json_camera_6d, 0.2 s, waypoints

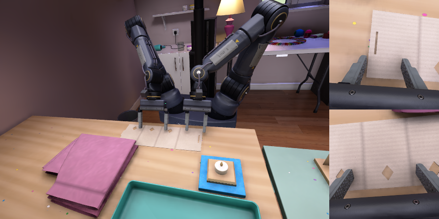R -53 77 733, -3 100 5, -96 -4 27, 110. L 129 80 678, -6 100 6, -97 -8 25, 60. Base. Camera 463, -12 -84 -53
{"right": {"position": [-0.053, 0.077, 0.733], "rotation": [-0.276, 0.038, -0.960, -0.961, -0.038, 0.274], "gripper": 0.110}, "left": {"position": [0.129, 0.080, 0.678], "rotation": [-0.251, 0.046, -0.967, -0.966, -0.076, 0.247], "gripper": 0.060}, "base": [0.000, 0.000, 0.000]}

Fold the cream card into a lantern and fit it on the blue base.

{"right": {"position": [-0.052, 0.079, 0.735], "rotation": [-0.272, 0.045, -0.961, -0.962, -0.045, 0.271], "gripper": 0.110}, "left": {"position": [0.132, 0.083, 0.679], "rotation": [-0.248, 0.047, -0.968, -0.967, -0.076, 0.244], "gripper": 0.060}, "base": [0.000, 0.000, 0.000]}
